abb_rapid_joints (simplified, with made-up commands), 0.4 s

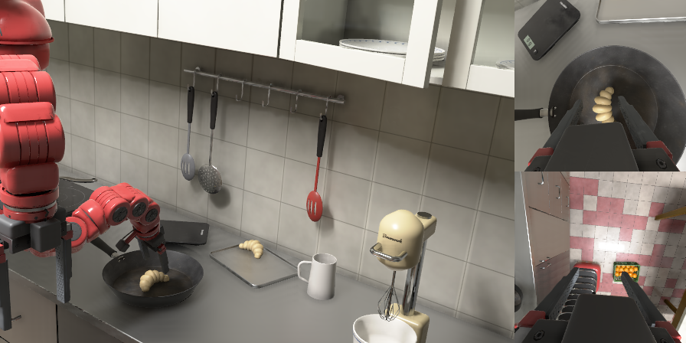R joints -47 37 29 5 -21 -40 -19, 655 -168 414, 0 0 -100, 0 -100 0, 80. L joints 51 -2 -18 33 -58 -31 5, 227 501 74, -19 42 -89, 98 0 -21, 67. Torso joints 885. Camera 1282 -584 862, -53 78 -32, 81 58 7
T_ROB_R: MoveAbsJ [-47.1,37.2,29.0,4.6,-21.0,-39.5,-19.4], v10, fine, tool0;
T_ROB_R: g_MoveTo 80.0;
T_ROB_L: MoveAbsJ [51.0,-2.2,-18.4,33.3,-57.5,-31.4,4.5], v10, fine, tool0;
T_ROB_L: g_MoveTo 66.5;
Set_torso [885.4];

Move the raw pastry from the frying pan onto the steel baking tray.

T_ROB_L: MoveAbsJ [54.9,-3.6,-19.3,31.6,-55.7,-28.3,7.9], v100, fine, tool0;
